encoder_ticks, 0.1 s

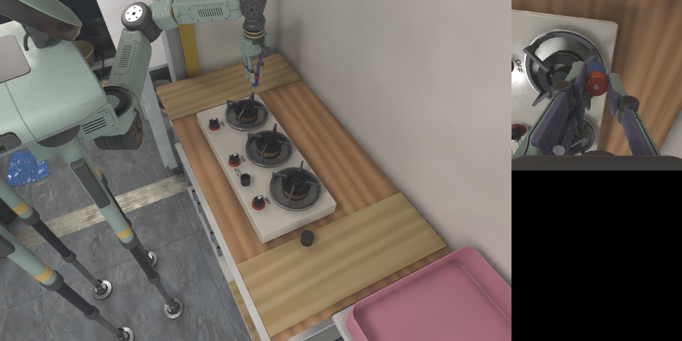R joints -55 110 76 96 68 100 48, 716 26 1003, 1 1 -100, 100 -6 1, 22. Torso joints 619. Base. Camera 145 -810 1763, 34 51 -79, 82 -57 -1
1422,3304,2917,3145,2826,3189,2592,22,619,0,0,2048

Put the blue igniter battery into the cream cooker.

1434,3324,2888,3223,2780,3180,2491,0,619,0,0,2048
